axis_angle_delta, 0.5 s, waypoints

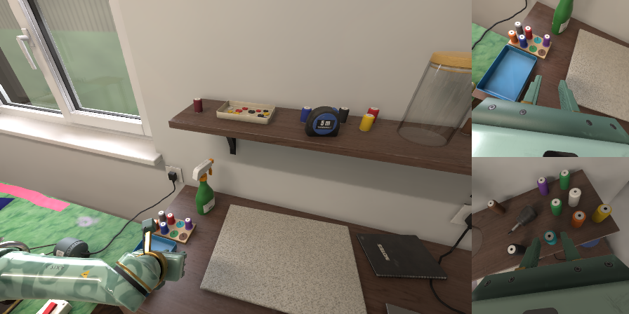R 598 -478 1276, 66 -9 -75, -14 -99 -1, 40. L 377 282 946, 66 14 -74, 21 -98 -1, 34. Base. Head 18 34. Camera 125 27 1475, 79 26 -56, 31 -95 0

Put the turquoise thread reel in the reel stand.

right position: 1.1 0.0 -1.0; rotation: 0.00 0.05 -1.00 0.5
left position: 0.0 0.0 0.0
base: 0.0 0.0 0.0
head: -0.1 0.1
